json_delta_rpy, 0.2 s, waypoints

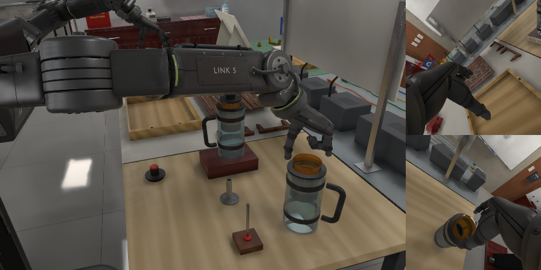R 705 -312 989, 0 2 -100, 99 -17 0, 47, tips 12 -1 105, 12 81 106, 5 36 62, -8 34 56, -18 33 50. L 468 347 1082, 0 0 -100, -100 0 0, 81, tips 13 10 103, 18 -89 104, 3 -90 105, -11 -90 102, -24 -88 86. Base. Camera 391 -799 1328, 18 87 -47, 97 -23 -5

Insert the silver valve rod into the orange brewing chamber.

{"right": {"position": {"x": -25.0, "y": -4.4, "z": 25.4}, "rotation": {"roll": 1.1, "pitch": 0.0, "yaw": -6.0}, "grip": 0.38, "thumb": {"thumb_x": 0.0, "thumb_y": 12.0, "thumb_z": 0.0}, "index": {"index_x": 0.0, "index_y": -11.0, "index_z": 0.0}, "middle": {"middle_x": 0.0, "middle_y": 0.2, "middle_z": -0.4}, "ring": {"ring_x": -0.1, "ring_y": 0.1, "ring_z": -0.6}, "little": {"little_x": 0.2, "little_y": 0.0, "little_z": 0.2}}, "left": {"position": {"x": -0.4, "y": -0.1, "z": 0.2}, "rotation": {"roll": 0.1, "pitch": -0.1, "yaw": 0.0}}, "base": {"forward": -0.1, "left": 0.0, "turn_left": 0.0}}
